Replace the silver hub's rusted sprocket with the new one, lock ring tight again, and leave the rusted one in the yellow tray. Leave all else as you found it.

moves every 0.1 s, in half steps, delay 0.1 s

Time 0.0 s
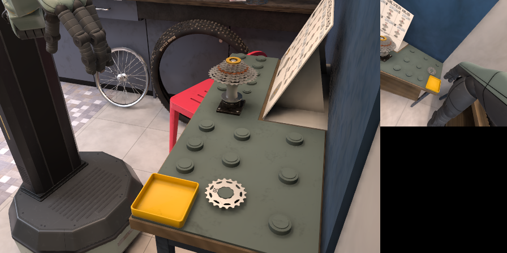C535 R448563400500600500586500449115t519487648i527625649m505626650r484626645e400567468

hold
R500504500
R500516500e500516500
R500526500e500528498
R500524500e500528498
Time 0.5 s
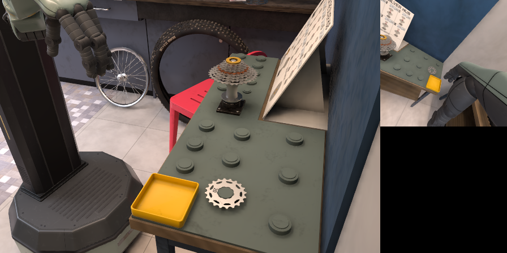C535 R448566400500600500586500449115t519487648i527625649m505626650r484626645e399569468

R500512500
R500502500
hold
hold
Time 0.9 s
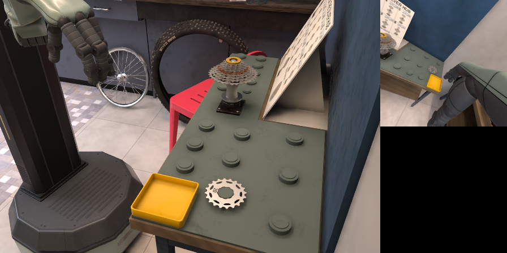C535 R448568400500600500586500449115t519487648i527625649m505626650r484626645e400572468

hold
Rm500499500
Ri498500500m500486501r500492501
Ri495500500m501449484r500462497
Ri493500499m502432456r502428468
Rm502447447r502436444
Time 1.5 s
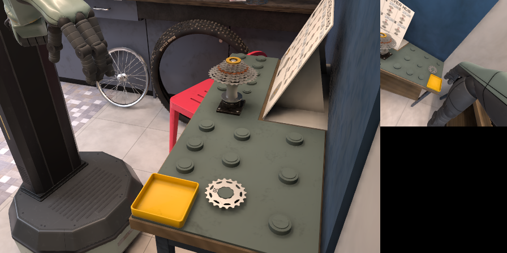C535 R448568400500600500586500449101t519487648i524625649m506590643r483600645e400572468

Rm502478461r504465441
Rm501495483r502492465
Rm501498492
Rm500500495r500500496
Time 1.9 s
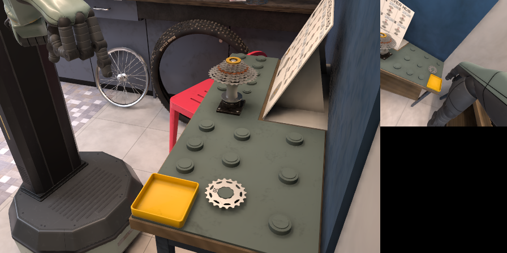C535 R448568400500600500586500449083t520487647i520625648m508553595r487549584e400572468

hold
R506502506500502500500t500503501i499490502
R518504515500508500500t500507501i499487502
R535506527500514500500t500510501i500485501
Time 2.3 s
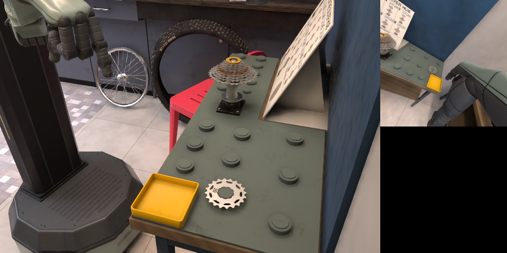C535 R448569400500600500585500448081t520487648i520623649m508553590r487549580e400572468

R551510540500520500500t500511500i500488500
R562514550500526500500t500510500i500489499
R572514556498530500500t500510500i500490494
R576514558500532500500t500510500i501490488
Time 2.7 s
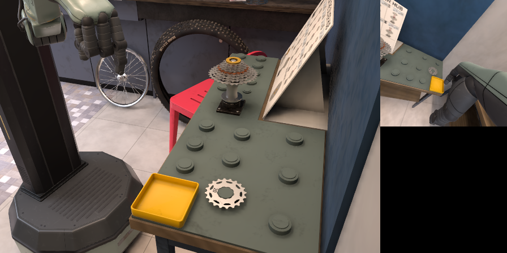C535 R459571409500600500576500435059t520501649i519605650m508553590r487549580e404575476

R576514560500532500500t500510496i502490484
R576516558500532500500t500511489i502491487
R576516558500532498500t501510484i501497492
R576516560500532498500t502509484i501498497
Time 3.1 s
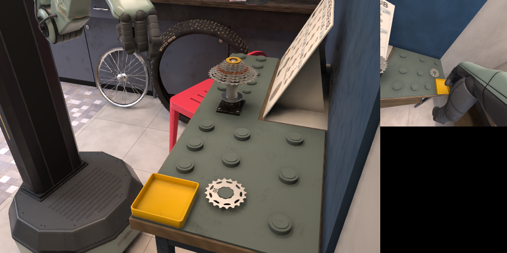C535 R476574422500600500558501418038t520514645i521590633m508553590r487549580e411577486

R576516560498532500500t501504490
R576516560500532500500t500503498
R576514558500530500500t500504502i501495499m500500498r500500498
R576516558500530500500t500500499i499500500m500500499r500499500
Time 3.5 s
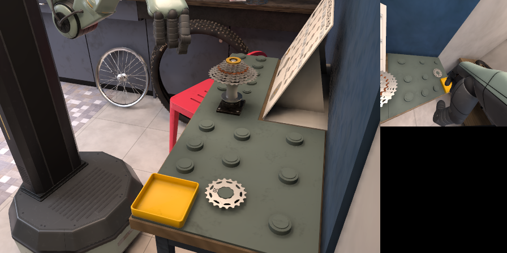C535 R493578435500600500535500406029t521522630i522588630m508553590r487549580e420575493

R578516559500532500500t500500499i500499500r500499500
R578514561500532500500t500500498i499502501m500500501r500500501
R576514560500532498500i500501500
R572514556502530498500t501501499
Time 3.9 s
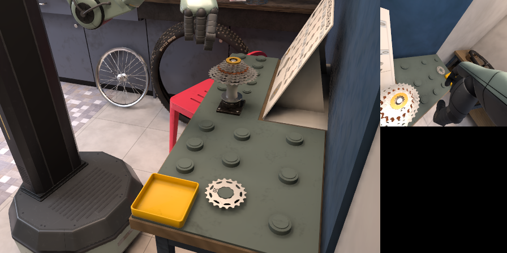C535 R510581449499600499511499401027t521524630i522587630m508553589r487548580e433570499

R566512550502528500500
R555510542500522500500
R539508529500516498500
R521504517500510498500
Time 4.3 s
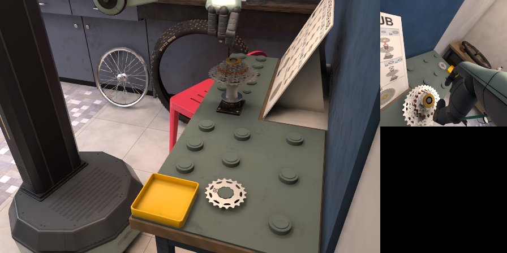C535 R525584460499600499489499401026t522525629i522588630m508553590r487548580e447562503

R508500506
R500500502
hold
hold
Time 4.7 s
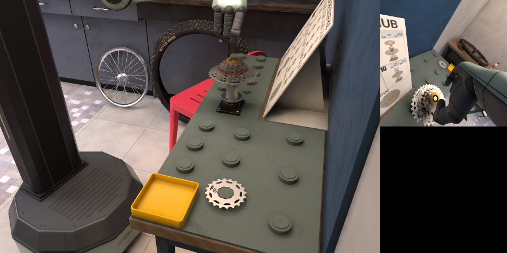C535 R528585462500600499484499401026t522525629i522588630m508553590r487548580e449560504

hold
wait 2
R500512500502506500500
R500528500502514500500
R500540498500520500500
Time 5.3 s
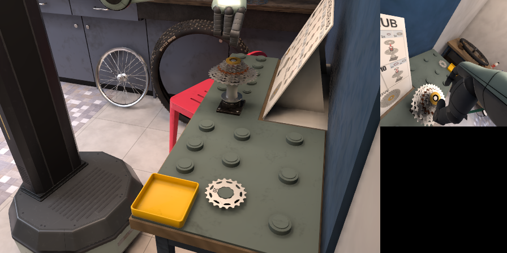C535 R528586463500600500483500402026t522525629i522588630m508553590r487548580e449560504

R500544500500520500500
R500538500500514500500
R500528500500506500500
R500520500500502500500
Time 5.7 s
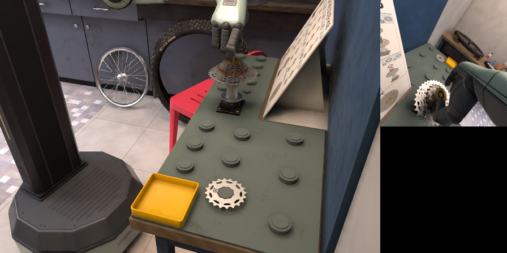C535 R528595462500600500470500405026t522525629i522588630m508553590r487548580e450559504

R500514500500502500500
R500506500
R500502500
hold
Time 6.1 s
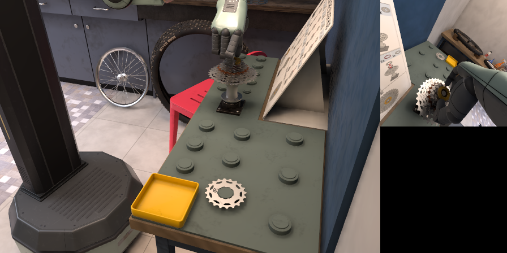C535 R528598462500600500468500405026t522525629i522588630m508553590r487548580e450559504

hold
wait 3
Rt500504500i500497500
Rt500505500i500495500
hold
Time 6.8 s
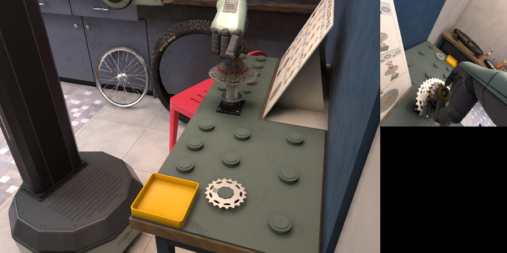C535 R528598462500600500468500405024t522526629i522586630m508553590r487548580e450559504

Rt500503500i501495500
Rt500502500i501495500
Rt499500500i500501500
Rt500505498i501493497m500500498r500500498
Rt501513495i502486494m500499496r500500496
Rt503520492i504479490
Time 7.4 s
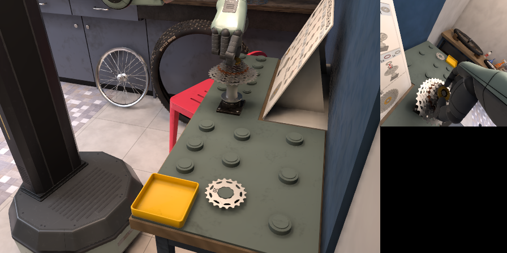C535 R528598462500600500468500405019t522530629i523583630m508553589r487548579e450559504

Rt502518493i503481492m500500496r500500496
Rt502516494i503483493m500500496r500500497
Rt501511496i502487496m500500496r500500497
Rt501512496i502487495m500500496r500501497
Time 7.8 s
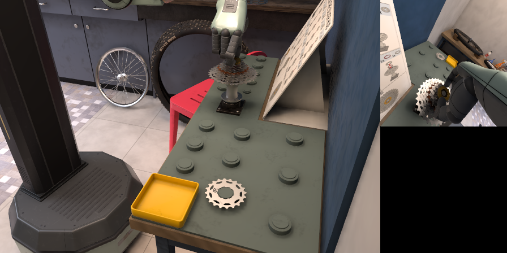C535 R528598462500600500468500405018t522530629i523582630m508552583r487548574e450559504

Rt502514495i503485494m500500496r500501497
Rt502516494i503483493m500500496r500501497
Rt502519492i503481491m500500497r500501497
R502500502500482500500t502521491i503479490m500501497r500501497
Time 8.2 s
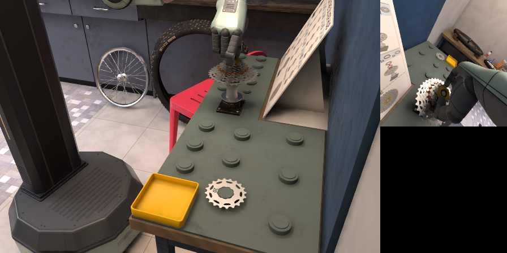C535 R528598462500600500468500405018t522530629i523582631m508552578r487550570e450559504

R502500502500448500500t502522491i504478490r500501498
R502500500500424500500i504478489m500502499r500502499
R504502500500418498500
R506502500500418498500
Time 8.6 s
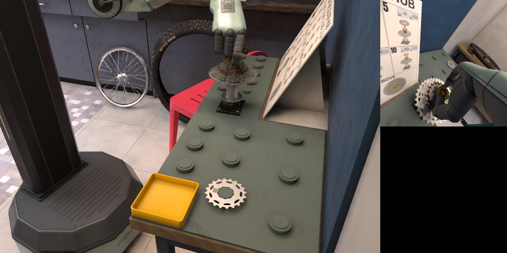C535 R527598462500600500516500401018t526531629i523583631m508554576r487552568e438568504

R506502500500420500500
R504502500500424500500
R504502500500424498500
R504502500500426498500
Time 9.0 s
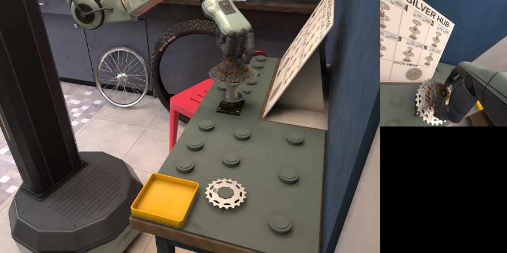C535 R528598462499600500563501423019t523531630i523582631m508554576r487552568e430573502

R502502500500428498500
R504502502500430498500
R504502502500430498500
R504502502500430500500
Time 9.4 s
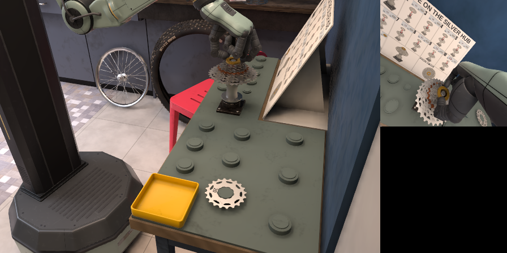C535 R528598462500600500595500468019t523531629i523582631m508554576r487552568e425574497

R504502502500430500500
R504502502502428500500
R502502502502426500500
R502502502500426500500
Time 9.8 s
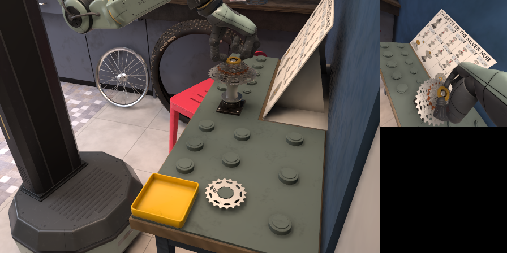C535 R528598462500600500597500523019t523530629i523582631m508554576r487552568e428571490

R502502502500424500500
R502502502502420500500
R502502502502420500500
R502502502500424500500
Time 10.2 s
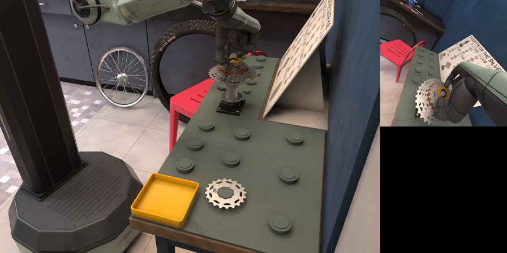C535 R528598462500600500567500574019t524530629i523582631m508554576r487552568e438562480

R502502504500428502500
R500500504502432502500t498521491
R500500502502456500500
hold
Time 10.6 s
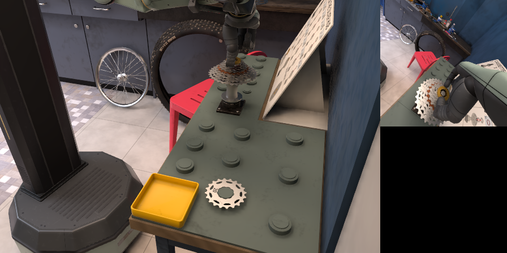C535 R528598462500600500521499598019t524530629i523582631m508554576r487552568e452548474

hold
R500500502500500502500t499517493i504482491
Rt500507498i502493497
Rt501500500i500501500
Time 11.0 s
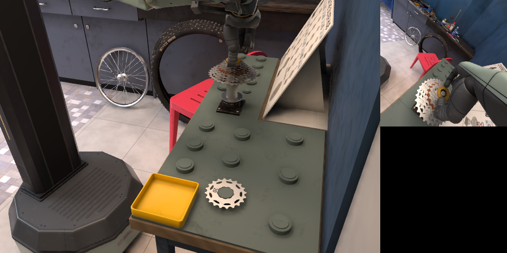C535 R528598462501600500518500598019t524530629i523582631m508554576r487552568e453546473

Rt500499500
Rt500499500i499502500
Rt500498500
Rt500497500i499503500
Rt500497500i499503500m500500501r500500501
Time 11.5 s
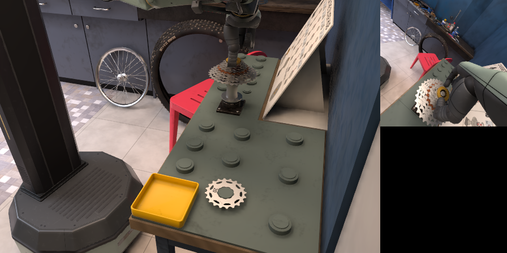C535 R528598462500600500518499598021t524528629i523583631m508554576r487552568e453546473

Rt500499500m500499506r500498505
Rt499500499i500501499m500500507r500499506
Rm500500507r500499506
Rm500500506r500499506
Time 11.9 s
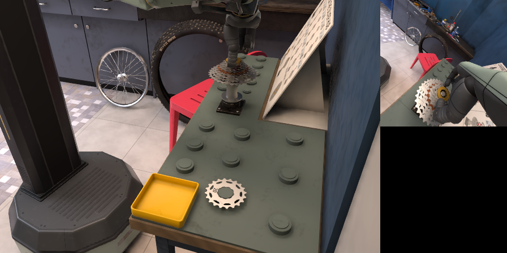C535 R528598463500600500518500598025t524526629i522586631m508554581r487551572e453546473

Rm500499505r500498505
R500500500t499500500m500499505r500498504
Rm500499503
hold
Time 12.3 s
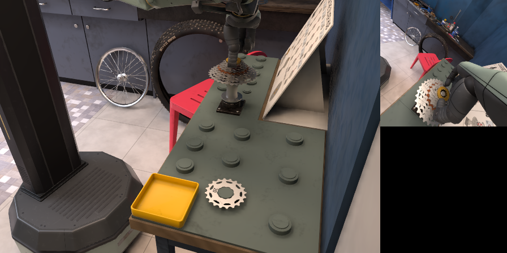C535 R528598462500600500518500598024t523526628i522586630m508553588r487549578e453546473

hold
R500500500500504500500
R498500500500528500500
R498500498500554500500
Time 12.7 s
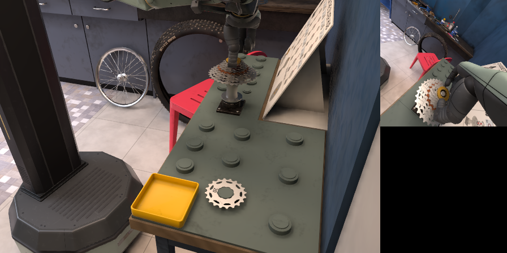C535 R528598462500600500523500597024t522526628i522586630m508552590r487548579e453546473

R498502498500568500500
R498500500500576500500
R498502502500578500500
R500502500500580498500
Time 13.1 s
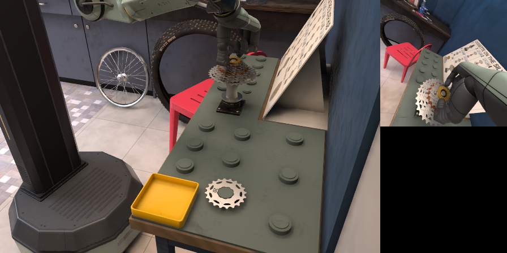C535 R528598462499600500570500572024t522526628i522586630m508552590r487548579e441559478

R500500500500580498500
R500500500498578500500
R500500500498576500500
R500502502498572500500
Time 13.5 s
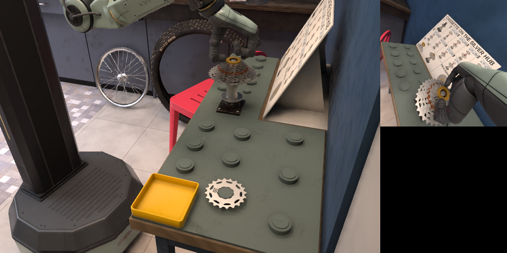C535 R528598462500600501599500511024t522526628i522586630m508552590r487548579e428571490

R500502502498570500500
R500500500498570500500
R498502500498570500500
R500502500498570500500
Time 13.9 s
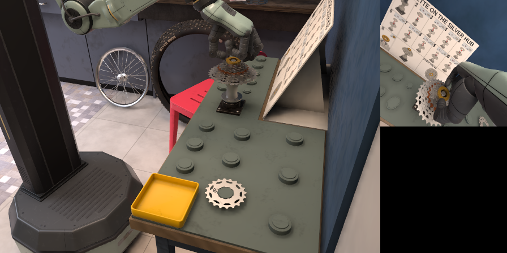C535 R528598462500600501593500464024t522526628i522586630m508552590r487548579e424574496

R500502502498570502500
R500500502498570502500
R500502500498572502500
R500502500500574502500
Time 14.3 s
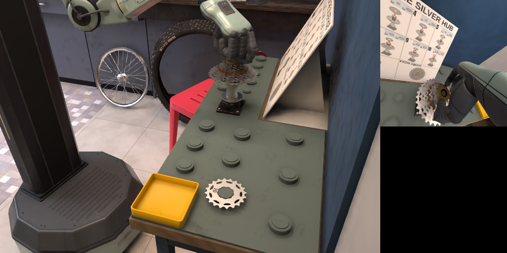C535 R528598462501600501561500421024t522526628i522586630m508552590r487548579e427574502

R500500502500576502500
R502500502498578504500
R502500502500580504500
R502500502500580504500
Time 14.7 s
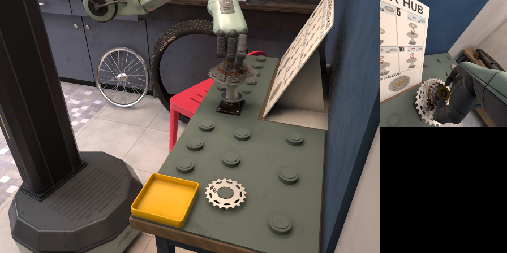C535 R528598462501600500505500400024t522526628i522586630m508552590r487548579e438568504

R500498500500566504500
R498496500500532502500
R498498500500508502500
hold
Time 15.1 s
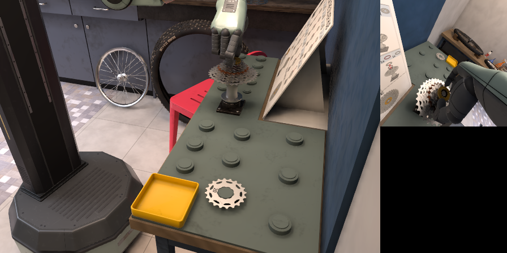C535 R528598462501600500468500405024t522526628i522586630m508552590r487548579e450560504

hold
Rt500503500i500497500
Rt500505500i500495500
hold
